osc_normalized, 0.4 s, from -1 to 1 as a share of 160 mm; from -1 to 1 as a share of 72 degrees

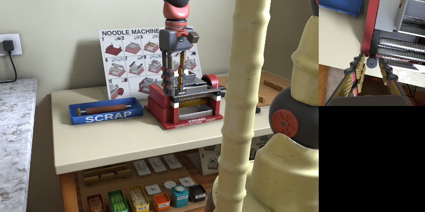R 452 101 135, -1 0 -100, 31 -95 0, 34. Camera -359 430 432, 87 -30 -38, -32 -95 0

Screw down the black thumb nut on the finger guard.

[-0.002, 0.001, -0.001, 0.005, 0.003, 0.716, 0.49]
